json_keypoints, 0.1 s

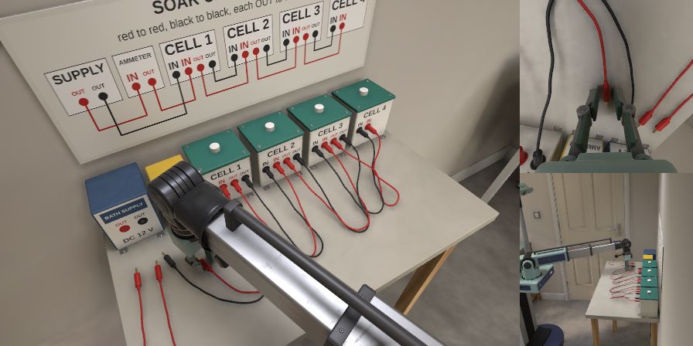R 808 285 29, 0 0 -100, -35 94 0, 25. Base. Camera 441 306 629, 64 -29 -72, -47 -88 -6
{"arm": {"points": [807.5, 285.0, 148.9, 815.4, 264.0, 29.0, 799.8, 305.8, 28.9]}, "base": [0.0, 0.0, 0.000]}

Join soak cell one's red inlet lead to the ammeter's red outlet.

{"arm": {"points": [807.3, 285.2, 137.6, 815.3, 264.0, 17.7, 799.9, 305.9, 17.6]}}
